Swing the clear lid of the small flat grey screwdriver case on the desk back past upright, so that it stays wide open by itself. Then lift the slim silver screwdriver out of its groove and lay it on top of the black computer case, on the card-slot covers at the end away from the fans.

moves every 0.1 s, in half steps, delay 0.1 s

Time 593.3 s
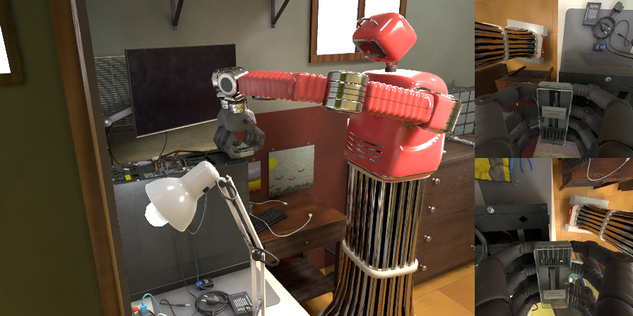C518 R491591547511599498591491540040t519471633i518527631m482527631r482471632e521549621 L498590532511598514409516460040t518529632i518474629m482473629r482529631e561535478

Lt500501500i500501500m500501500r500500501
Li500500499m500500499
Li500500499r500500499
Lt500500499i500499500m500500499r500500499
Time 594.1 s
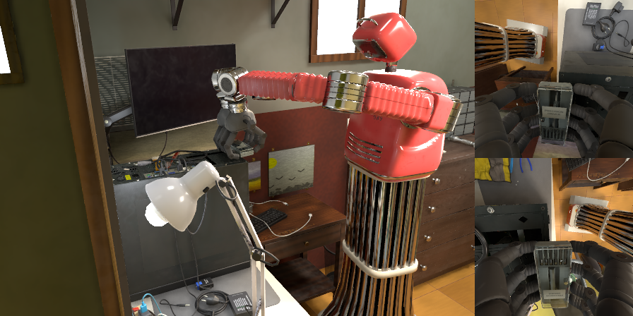C518 R491591547511599498591491540040t519471633i518527631m482527631r482471632e521549621 L498590532511598514409515461054t518537635i518467633m482466633r482535634e561535478

Lt500503505i500495506m500496506
Lt500500502r500500502
Lt501501500i500499501
Lt501501499m500500501
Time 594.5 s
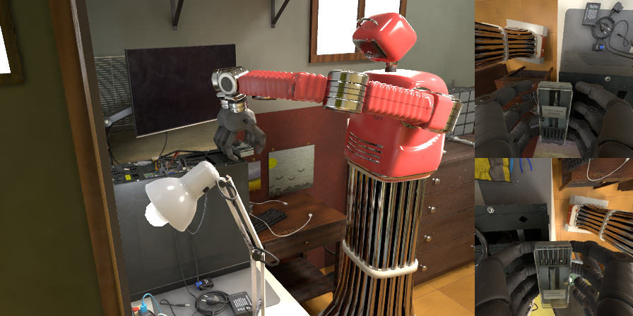C518 R491591547511599498591491540040t519471633i518527631m482527631r482471632e521549621 L498589532510598514409515461065t518540641i518460641m482460641r482541642e561535478

Lt500500498
Lt500497497
hold
Lt500500501
